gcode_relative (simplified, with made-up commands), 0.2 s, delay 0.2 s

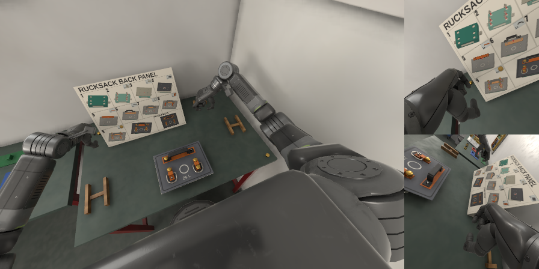R 523 -235 957, -1 0 -100, 26 97 0, 15, tips 17 26 106, 17 68 108, 6 43 74, -10 40 66, -22 39 60. L 552 284 951, 17 -9 -98, -98 -8 -16, 17, tips 17 -25 106, 17 -69 108, 6 -44 74, -10 -40 66, -21 -39 60. Base. Head -23 55. Camera 59 -28 1464, 53 -22 -82, -39 -92 0

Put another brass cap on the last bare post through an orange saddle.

T1 G91 G1 X0.0 Y0.0 Z0.0 A0.0 B0.0 C0.0 S14.5
T2 G91 G1 X38.0 Y15.7 Z-20.4 A1.2 B2.8 C1.0 S17.4
